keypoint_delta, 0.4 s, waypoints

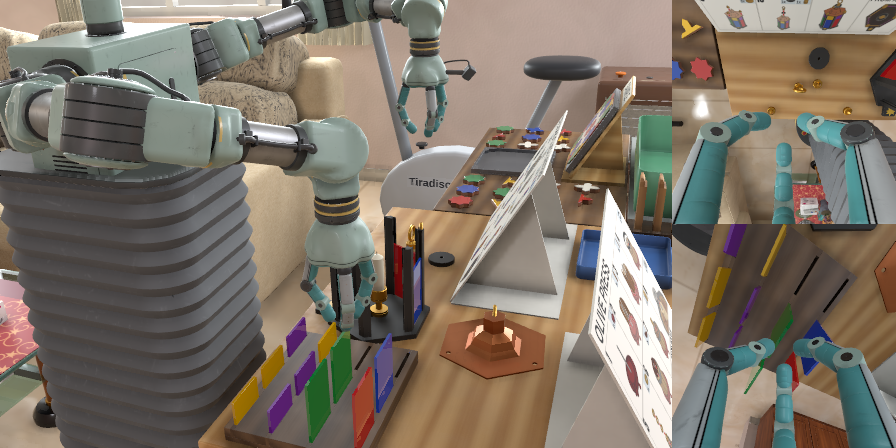R -17 501 837, 0 100 0, 93 0 -37, 24, tips 0 -20 147, 17 10 146, -17 10 146. L 163 393 1389, 0 100 0, 15 0 -99, 33, tips 0 25 146, 21 -12 147, -21 -12 147. Base. Camera 1412, -2 40 92, 100 6 0

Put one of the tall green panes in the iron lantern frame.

R495532497505499497496499501i500500500m500500500 L500500500502501496500501505t500500500i500500500m500500500 B500500500
